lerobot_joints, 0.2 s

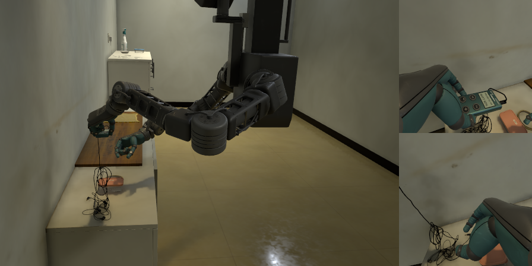R joints 17 47 -43 111 25 -27 93, 538 -104 171, 20 82 -54, 97 -25 -2, 17, tips 15 24 124, 15 69 125, 6 43 74, -10 40 66. L joints 69 45 -66 103 64 -60 66, 599 89 330, -6 -50 -87, -100 1 6, 25, tips 14 -20 124, 14 -75 125, 6 -45 63, -10 -43 55. Torso joints 57. Base. Camera 452 1412 715, -15 -95 -28, -99 15 4
{"right_j1.pos": 16.8, "right_j2.pos": 47.5, "right_j3.pos": -43.4, "right_j4.pos": 110.8, "right_j5.pos": 24.6, "right_j6.pos": -26.6, "right_j7.pos": 93.4, "right_grip.pos": 18, "right_thumb_x.pos": 15.0, "right_thumb_y.pos": 24.4, "right_thumb_z.pos": 124.4, "right_index_x.pos": 15.1, "right_index_y.pos": 69.3, "right_index_z.pos": 125.1, "right_middle_x.pos": 6.3, "right_middle_y.pos": 43.4, "right_middle_z.pos": 74.2, "right_ring_x.pos": -10.0, "right_ring_y.pos": 40.1, "right_ring_z.pos": 65.8, "left_j1.pos": 68.6, "left_j2.pos": 45.5, "left_j3.pos": -66.2, "left_j4.pos": 103.0, "left_j5.pos": 63.7, "left_j6.pos": -59.6, "left_j7.pos": 65.7, "left_grip.pos": 26, "left_thumb_x.pos": 14.1, "left_thumb_y.pos": -20.3, "left_thumb_z.pos": 124.3, "left_index_x.pos": 13.9, "left_index_y.pos": -75.0, "left_index_z.pos": 125.3, "left_middle_x.pos": 6.3, "left_middle_y.pos": -44.8, "left_middle_z.pos": 63.0, "left_ring_x.pos": -9.9, "left_ring_y.pos": -42.9, "left_ring_z.pos": 55.2, "t1.pos": 56.7, "forward.pos": 0.0, "left.pos": 0.0, "turn_left.pos": 0.0}

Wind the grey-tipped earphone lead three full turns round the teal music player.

{"right_j1.pos": 24.1, "right_j2.pos": 46.0, "right_j3.pos": -48.6, "right_j4.pos": 106.4, "right_j5.pos": 35.3, "right_j6.pos": -27.7, "right_j7.pos": 91.2, "right_grip.pos": 12, "right_thumb_x.pos": 14.9, "right_thumb_y.pos": 28.6, "right_thumb_z.pos": 124.4, "right_index_x.pos": 15.1, "right_index_y.pos": 65.8, "right_index_z.pos": 125.0, "right_middle_x.pos": 6.1, "right_middle_y.pos": 43.2, "right_middle_z.pos": 74.8, "right_ring_x.pos": -10.2, "right_ring_y.pos": 40.2, "right_ring_z.pos": 65.7, "left_j1.pos": 68.6, "left_j2.pos": 45.5, "left_j3.pos": -66.1, "left_j4.pos": 102.9, "left_j5.pos": 63.9, "left_j6.pos": -59.6, "left_j7.pos": 65.6, "left_grip.pos": 10, "left_thumb_x.pos": 16.1, "left_thumb_y.pos": -46.4, "left_thumb_z.pos": 117.3, "left_index_x.pos": 18.0, "left_index_y.pos": -48.1, "left_index_z.pos": 118.3, "left_middle_x.pos": 6.3, "left_middle_y.pos": -44.9, "left_middle_z.pos": 63.1, "left_ring_x.pos": -9.9, "left_ring_y.pos": -42.1, "left_ring_z.pos": 55.8, "t1.pos": 56.7, "forward.pos": -0.1, "left.pos": 0.1, "turn_left.pos": 0.0}
